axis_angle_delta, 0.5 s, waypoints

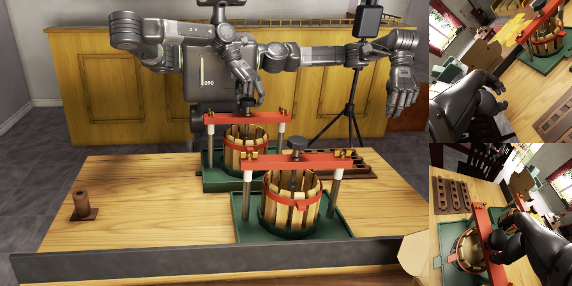R 290 79 280, 0 -1 -100, 71 71 0, 67, tips 15 6 125, 24 87 126, 6 88 126, -10 40 66, -22 39 60. L 418 505 282, 1 0 -100, -96 26 -1, 19, tips 15 -29 125, 24 -64 126, 7 -64 126, -10 -40 66, -21 -39 60. Base. Camera 1340 -110 674, -88 7 -46, 7 100 0

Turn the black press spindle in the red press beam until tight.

right position: 0.1 0.0 -0.1; rotation: 0.00 0.01 1.00 54.4; gripper: 6.7; thumb: 0.1 0.0 0.0; index: 0.0 0.0 0.0; middle: 0.0 0.0 0.0; ring: 0.0 0.0 0.0; little: 0.0 0.0 0.0
left position: 0.0 0.0 0.0; rotation: 0.72 0.61 0.33 0.2; thumb: 0.0 0.0 0.0; index: 0.0 0.0 0.0; middle: 0.0 0.0 0.0; ring: 0.0 0.0 0.0; little: 0.0 0.0 0.0
base: 0.0 0.0 0.0
